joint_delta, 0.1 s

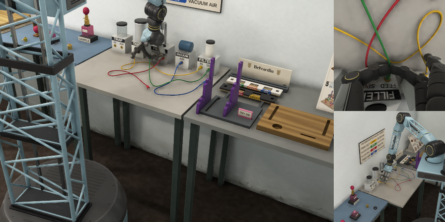R joints 41 68 13 108 -11 2 -109, 592 -239 35, 16 13 -98, 9 99 14, 0, tips 0 -11 158, 30 95 177, 0 9 162, -30 93 177. Torso joints 728. Camera -1152 -865 830, 82 25 -52, 31 -95 3

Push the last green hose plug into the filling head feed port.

R496502502487499504500501t500517488i500500500m500472479r500501500
